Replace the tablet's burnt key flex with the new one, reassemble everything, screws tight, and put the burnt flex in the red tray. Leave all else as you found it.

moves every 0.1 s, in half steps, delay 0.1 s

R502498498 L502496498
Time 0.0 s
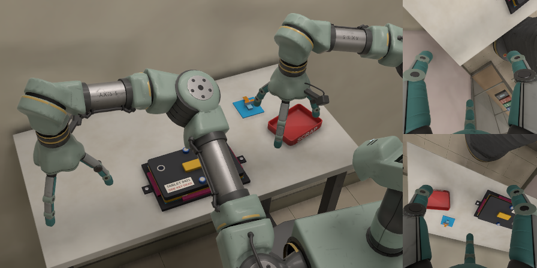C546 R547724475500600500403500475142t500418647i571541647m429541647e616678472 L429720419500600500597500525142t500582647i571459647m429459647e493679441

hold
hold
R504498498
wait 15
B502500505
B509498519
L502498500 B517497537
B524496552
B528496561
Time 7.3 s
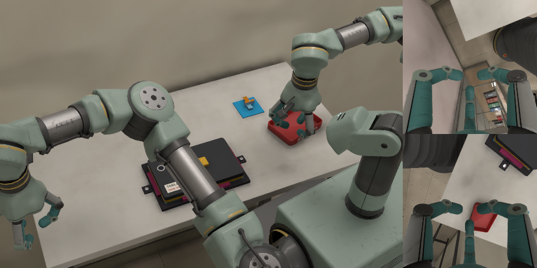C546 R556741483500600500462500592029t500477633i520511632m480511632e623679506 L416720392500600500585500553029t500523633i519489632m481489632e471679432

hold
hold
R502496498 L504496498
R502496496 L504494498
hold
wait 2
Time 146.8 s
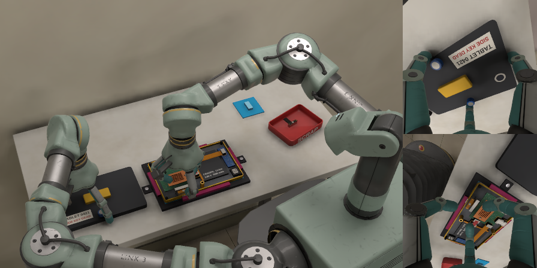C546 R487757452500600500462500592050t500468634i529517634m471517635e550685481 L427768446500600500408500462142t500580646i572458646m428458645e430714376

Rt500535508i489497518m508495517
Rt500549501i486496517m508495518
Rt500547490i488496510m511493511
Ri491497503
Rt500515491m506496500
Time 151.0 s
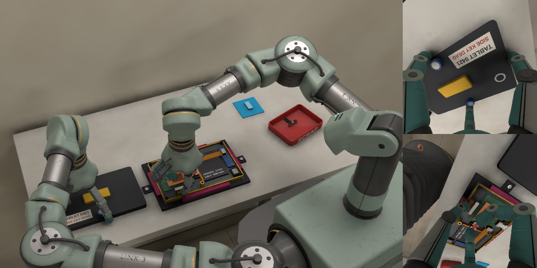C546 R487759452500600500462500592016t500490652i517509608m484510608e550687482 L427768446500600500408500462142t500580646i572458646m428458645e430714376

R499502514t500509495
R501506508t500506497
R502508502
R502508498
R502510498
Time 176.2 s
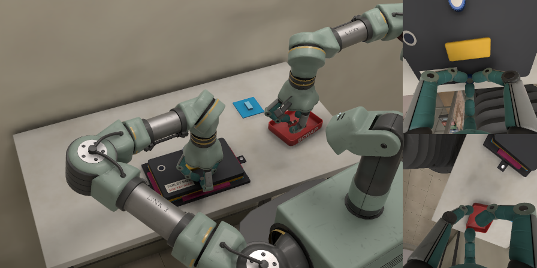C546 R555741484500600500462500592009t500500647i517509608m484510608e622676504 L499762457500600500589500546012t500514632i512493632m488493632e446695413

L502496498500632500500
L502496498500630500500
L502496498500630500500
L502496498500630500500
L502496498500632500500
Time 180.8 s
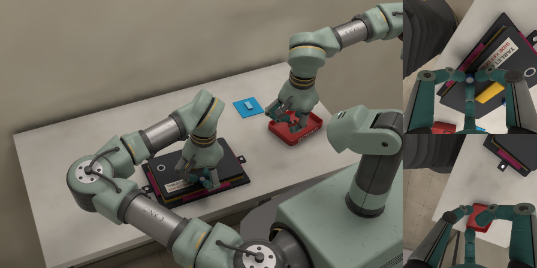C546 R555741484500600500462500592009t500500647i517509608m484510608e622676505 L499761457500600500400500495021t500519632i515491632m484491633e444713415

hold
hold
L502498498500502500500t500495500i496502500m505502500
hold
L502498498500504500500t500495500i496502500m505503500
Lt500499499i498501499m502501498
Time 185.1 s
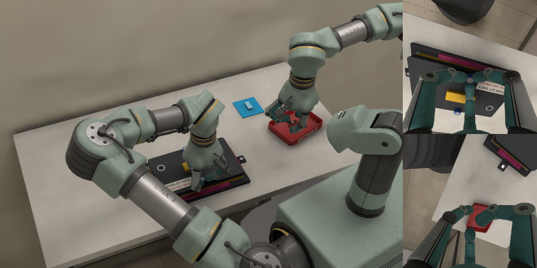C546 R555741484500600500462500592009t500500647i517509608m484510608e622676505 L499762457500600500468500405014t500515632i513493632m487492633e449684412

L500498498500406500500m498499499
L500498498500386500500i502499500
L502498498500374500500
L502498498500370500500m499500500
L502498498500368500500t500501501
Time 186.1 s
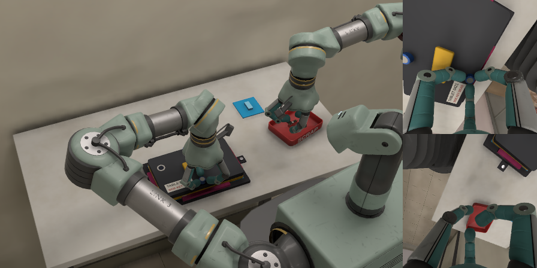C546 R555741483500600500462500592009t500500647i517509608m484510608e622676505 L499761458500600500600500505020t500518633i515492632m484491633e446692412

L500500498500370500500i501498501
L500498498500370500500i500499500
L502498498500370500500
L502498498500368500500
L502498498500368500500
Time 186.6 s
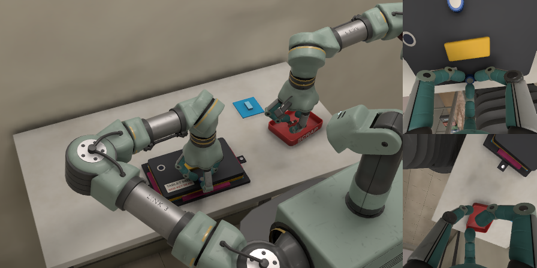C546 R555741484500600500462500592009t500500647i517509608m484510608e622676505 L499762458500600500556500583021t500518633i516491632m484491633e445697413

L500498498500368502500
L502498498500370502500
L502498498500370500500
L500500498500368500500
L500500498500368500500
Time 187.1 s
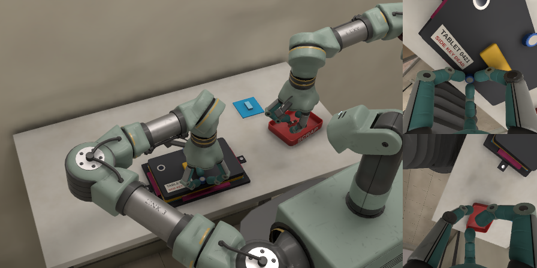C546 R555741484500600500462500592009t500500647i517509608m484510608e622676505 L499761458500600500447500585020t500518632i516491632m484491633e444704413

L500500498500368500500
L502498498500372500500
L502498498500384500500
L502496498500404500500
L500498498500440500500
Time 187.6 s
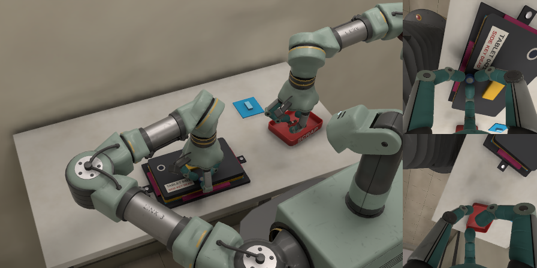C546 R555741484500600500462500592009t500500647i517509608m484510608e622676505 L499762458500600500401500513021t500518633i516491632m484491633e444710414

hold
hold
hold
Lt500496500i497502500m504502500
L502496498500502500500t500495500i496503500
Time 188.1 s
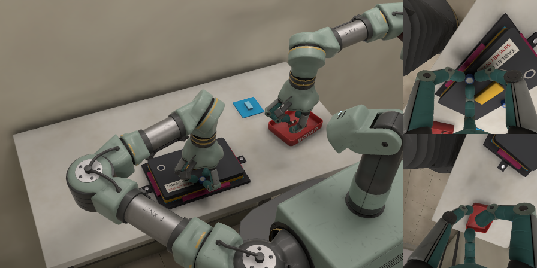C546 R555741484500600500462500592009t500500647i517509608m484510608e622676505 L499762457500600500400500495019t500517633i515491632m485491633e444711414

Lt500495500i496503500m505503500
L502498498500504500500t500500499i500500499m501501499
Lt500490492i486508488m515509487
L500498498500508500500t500479482i474515472m526515471
L500496498500532500500t500478481i473516471m528515469
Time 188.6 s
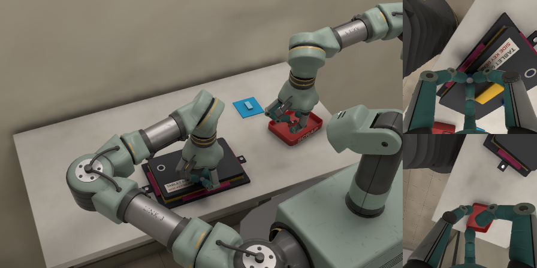C546 R555741484500600500462500592009t500500647i517509608m484510608e622676505 L499762457500600500400500498012t500514632i512493631m488494632e444711415

L500496498500562500500t500481485i476514477m525514475
L502496498502594500500t500481484i475515475m526514473
L502496498500614500500
L502496498500626500500t500479482i474516472m528515470
L502496498500630500500t500477479i472518467m531516465
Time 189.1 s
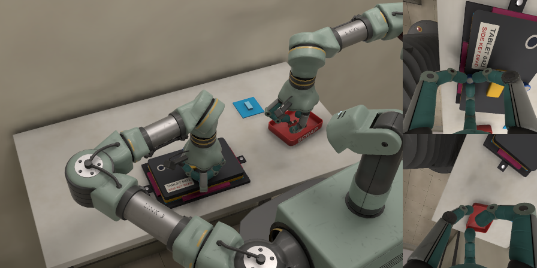C546 R555741484500600500462500592009t500500647i517509608m484510608e622676505 L499762457500600500423500564012t500513632i511492631m487494632e444705414

L502496498500630500500t500475476i470519462m532517459
L502496498500632500500
L502496498500632500500
L502496498500632500500m533516459
L502496498500630500500
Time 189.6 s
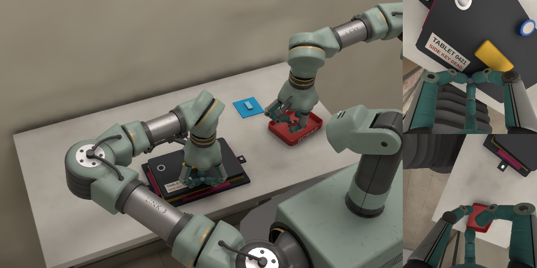C546 R555741484500600500462500592009t500500647i517509608m484510608e622676505 L498762457500600500516500599012t500513632i510491632m486495632e445698413

L504496498500630500500
L502498498500632500500
L502498498500632500500
L502498498500632500500
L502496496500630500500
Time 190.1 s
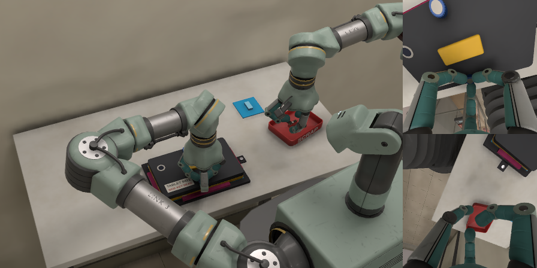C546 R555741484500600500462500592009t500500647i517509608m484510608e622676505 L499762458500600500593500536012t500513632i510491632m486495632e446693413

L502496496500632500500i473521462m534515458
L502496496500632500500
L502498496500632500500
L500498496498630500500
L500498496498630500500
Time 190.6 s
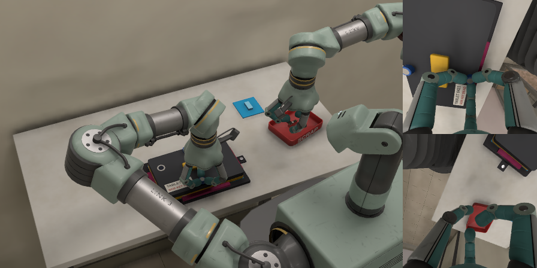C546 R555741484500600500462500592009t500500647i517509608m484510608e622676505 L499762458500600500572500431012t500513632i510491632m486495632e447688412

L500498498500632500500
L500496498500632500500m535514458
L500496498500630500500
L500498498500614500500
L498498498500594500500
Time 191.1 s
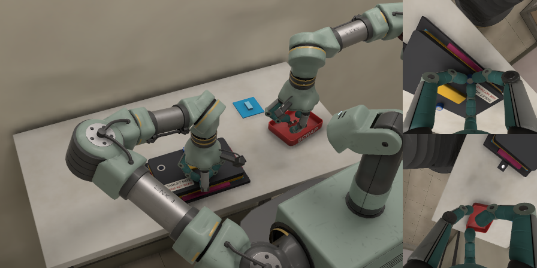C546 R555741484500600500462500592009t500500647i517509608m484510608e622676505 L499762457500600500483500401012t500513632i510491632m486495632e449684412

L498498498500560500500
hold
Lt499475476i473522463m535513458
hold
hold
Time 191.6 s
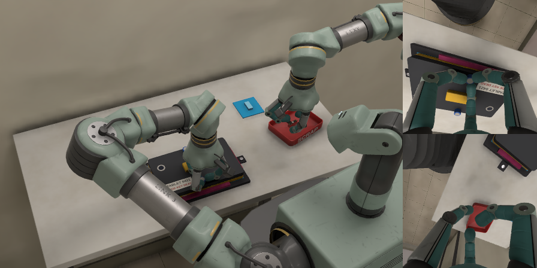C546 R555741484500600500462500592009t500500647i517509608m484510608e622676505 L499762457500600500465500406012t500513632i510491632m486495632e449683412

Lt500486489i483513484m522510482
L500496500t500500499i499500500m501500500
Lt500502500i501499500m499499500
Lt500503500i502498500m498498500
L500498498t500503500i503498500m497498500
Lt500506500i506497500m495496500
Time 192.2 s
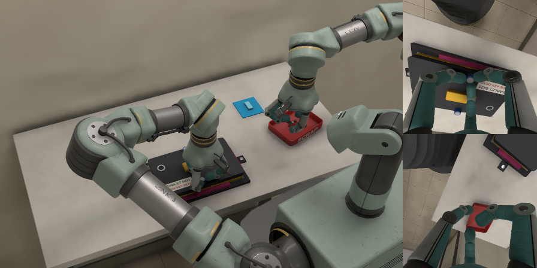C546 R555741484500600500462500592009t500500647i517509608m484510608e622676505 L499762458500600500465500406017t500517632i512490632m484494633e449683412

Li506499500m497496500
Lm497496500
Lm498496500
hold
hold
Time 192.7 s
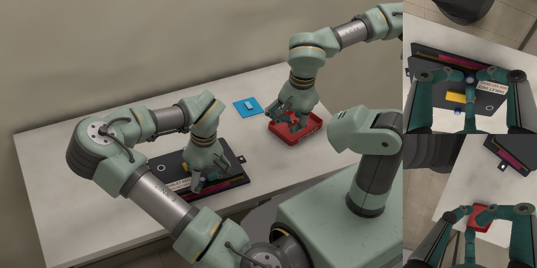C546 R555741484500600500462500592009t500500647i517509608m484510608e622676505 L499762458500600500465500406028t500522632i518489632m481489632e449683412

hold
Lm500499501
L500496498
L500490500500496500500m501500501
L498478506500486500500
L491474521500476500500m501501500
L481478543500466500500
L472488564500460500500
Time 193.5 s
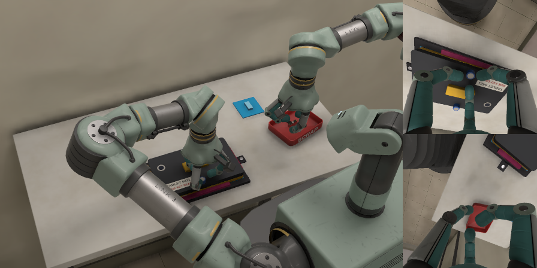C546 R555741484500600500462500592009t500500647i517509608m484510608e622676505 L498759460500600500475500403027t500522632i518489632m481489633e450682412

L469494576500458500500
L469498578502458500500
L467498578502458500500
L472504566502460502500
L481514545500466502500
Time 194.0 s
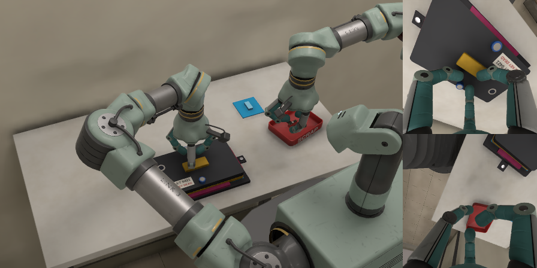C546 R555741484500600500462500592009t500500647i517509608m484510608e622676505 L490758478500600500508500400027t500522632i518489632m482489633e454684420

L491518523500454502500
L497512508502422500500
L500504500502392500500
L500502496502376500500
L500502496500370500500
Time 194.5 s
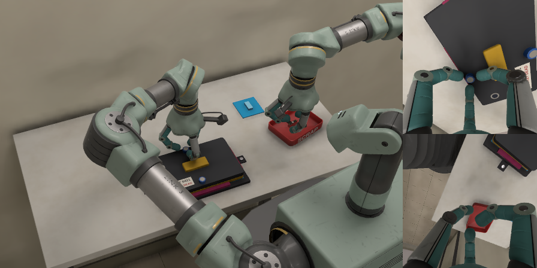C546 R555741484500600500462500592009t500500647i517509608m484510608e622676505 L489761482500600500561500420027t500522632i518489632m482489633e455688422

L500500498500370500500
L502498498500394500500
L502498498500438500500
hold
hold
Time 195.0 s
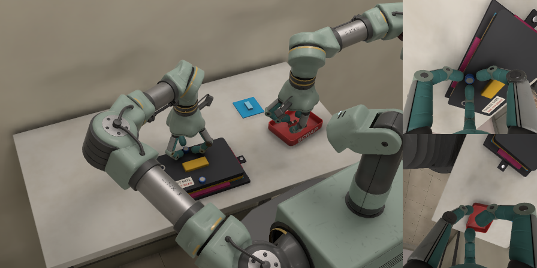C546 R555741484500600500462500592009t500500647i517509608m484510608e622676505 L489761482500600500599500486027t500522632i518489632m482489633e454690422

hold
Lt500496500i497503500m504503499
Lm505503499
L500498498500502500500t500496501i496503501m505503500
L500498498500504500500t500497500i496502500m504503500
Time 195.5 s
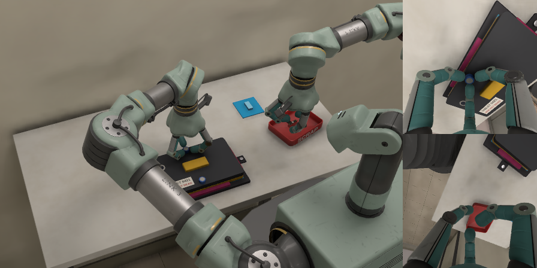C546 R555741484500600500462500592009t500500647i517509608m484510608e622676505 L488761482500600500599500487019t500518632i515491633m486491633e454690422

Lt500496500i496502500m504503500
L502498498500504500500t500496500i495503500m500501500
Lt500499500i500500499
L502498498500506500500t500498498i495503496m506503496
L500498496500520500500t500496496i492505493m510506493
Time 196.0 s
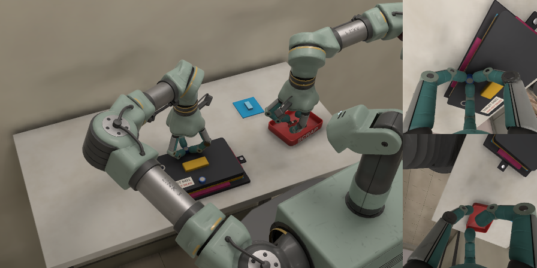C546 R555741484500600500462500592009t500500647i517509608m484510608e622676505 L488761482500600499599500484014t500515633i513492633m487493633e454690422

L500498496502540500500t500495496i491506493m511506493
L502496498502574500500i491505494m509505494
L502496498500604500500
L502496498500624500500
L502496498500630500500i491505494m509504494
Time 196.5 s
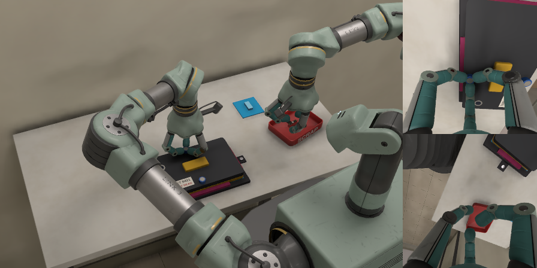C546 R555741484500600500462500592009t500500647i517509608m484510608e622676505 L488762482500600500564500423012t500514631i512493632m488494632e455688422

L502496498500632500500t500494497i490506493m511505493
L502496496500624500500t500493496i489507492m512506492
L502496496502586500500i488507491m513506491
hold
hold
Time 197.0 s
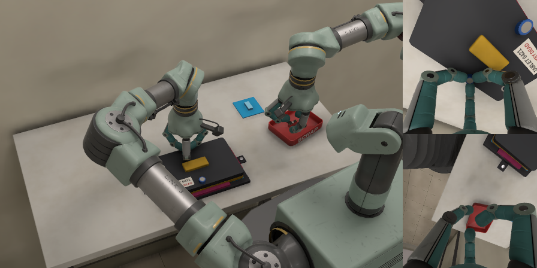C546 R555741484500600500462500592009t500500647i517509608m484510608e622676505 L488762482500600500501500400012t500514632i512493632m488493632e455686422

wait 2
Lt500497498i494504496m507503496
L502496498500492500500t500500499i499500500m501500500
L502496498500466500500t500502500i501499500m499499500
L500498498500434500500t500503500i502499500m498499500
L500498498500402500500i502499499m498499499
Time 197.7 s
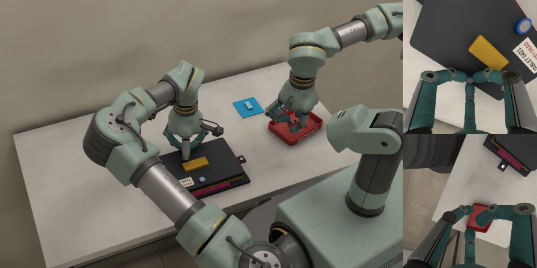C546 R555741483500600500462500592009t500500647i517509608m484510608e622676505 L489761482500600500512500401015t500515632i513492633m487492633e455687422

L500498498500382500500t500502500
L500498498500372500500i501499500
L500498498500370500500i501499500m499500500e496522502
L500498496500368500500
L500498496500368500500t500500501m499499500
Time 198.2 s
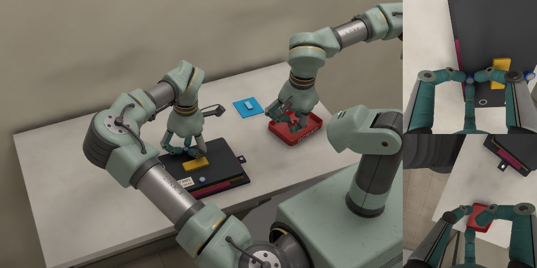C546 R555741484500600500462500592009t500500647i517509608m484510608e622676504 L488761482500600500587500451019t500518632i515491632m485491632e454690422

L500496498500368500500
L502498498500370500500i501500501
L502498498500370500500
L500498498500370500500t500501500
L500498498500368500500
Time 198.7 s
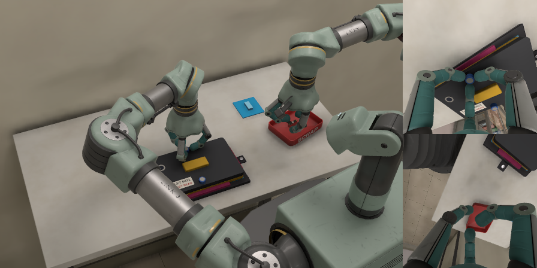C546 R555741484500600500462500592009t500500647i517509608m484510608e622676504 L488761482500600500587500550021t500518632i516491633m484491632e453693422

L500498496500368502500
L500496498500368502500
L502496498500370500500
L500498498500368500500
L502498498500368500500
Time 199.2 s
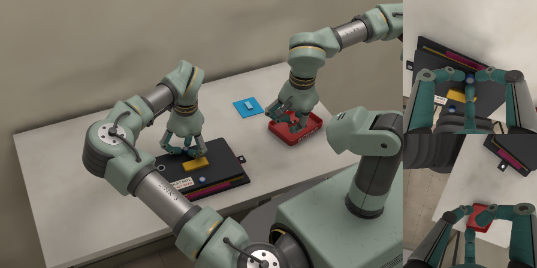C546 R555741484500600500462500592009t500500647i517509608m484510608e622676504 L488761482500600500501500600021t500519633i516491633m484491632e452696422

L500498498500368502500
L502498498500370500500
L500498498500370500500
L500498498500370500500
L500498498500368500500
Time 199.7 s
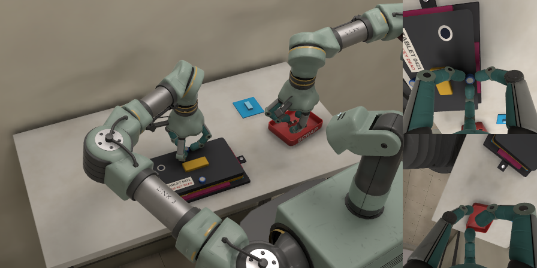C546 R555741484500600500462500592009t500500647i517509608m484510608e622676504 L488761482500600500414500552021t500519633i516491633m484491632e452700422

L502498498500368502500
L502498498500368502500
L502498496500370500500e498534504
L502498498502370500500
L500498498500368500500
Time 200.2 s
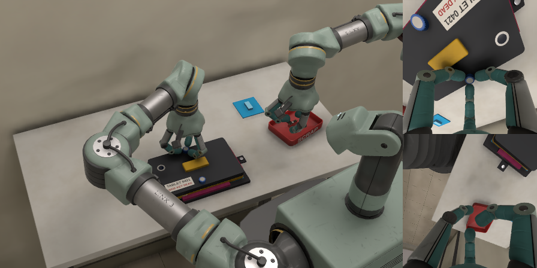C546 R555741484500600500462500592009t500500647i517509608m484510608e622676504 L488761482500600500412500452021t500519633i516491633m484491632e451707423

L500498498500368500500
L500496498500372500500
L502498498500388500500e502546506
Re500502502 L502496498500408502500e513580515
L500498498500420500500
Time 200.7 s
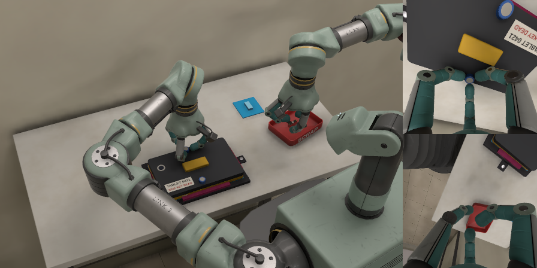C546 R555741484500600500462500592009t500500647i517509608m484510608e622676504 L488761482500600500490500401021t500519633i516491633m484490632e452716424

L500500498500438500500
hold
L502498496
hold
L502498498502500500500
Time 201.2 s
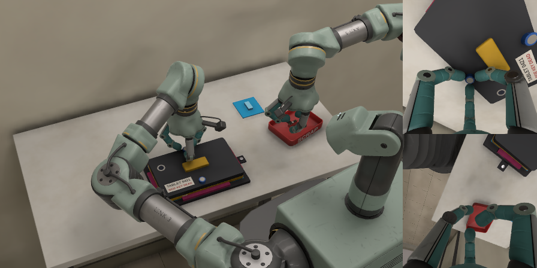C546 R555741484500600500462500592009t500500647i517509608m484510608e622676504 L488761482500600500523500403021t500519632i516491633m484490632e454726426

L500498498
hold
Lt500499500i499500500
Lt500495500i495503500m504503500
L500498498500502500500
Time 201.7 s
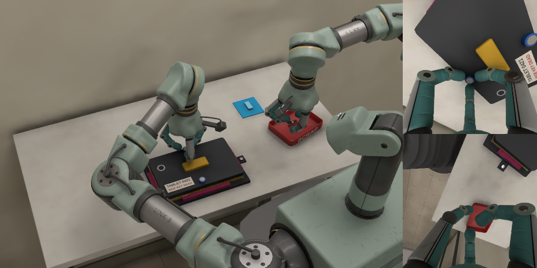C546 R555741484500600500462500592009t500500647i517509608m484510608e622676504 L488761482500600500524500403019t500517632i515492633m485491632e454727426

Lt500495500i495503499m504503500
L500498498500504500500t500501500i498501499m501500500
Lt500497497i494503495m505503496
L500498498500504500500t500494495i490506492m509505493
L500498498500520500500t500494496i491505493
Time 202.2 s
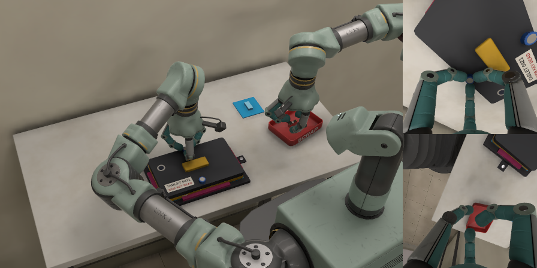C546 R555741484500600500462500592009t500500647i517509608m484510608e622676504 L488762482500600500520500402012t500514631i512493632m488493632e454726426

L500496498500548500500m508504495
L500496498500582500500
L500496496500608500500e487456491
L500496496500622500500i492505495
L500496498500628500500i491506494
